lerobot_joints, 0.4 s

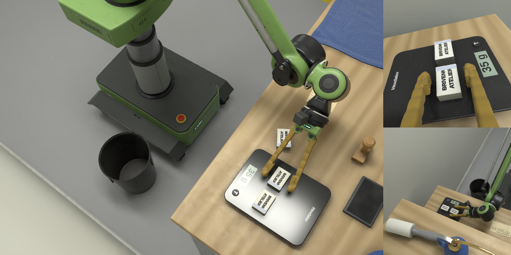R joints 9 49 134 124 -82 86, 845 -339 40, 1 -84 -55, -100 0 0, 56. Torso joints 239. Camera 946 -671 966, -35 31 -88, 80 59 -11
{"j1.pos": 9.0, "j2.pos": 49.0, "j3.pos": 134.2, "j4.pos": 123.8, "j5.pos": -81.7, "j6.pos": 85.8, "grip.pos": 58, "t1.pos": 239.3}

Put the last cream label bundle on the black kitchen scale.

{"j1.pos": 8.1, "j2.pos": 47.0, "j3.pos": 132.4, "j4.pos": 123.7, "j5.pos": -82.5, "j6.pos": 86.3, "grip.pos": 58, "t1.pos": 239.3}
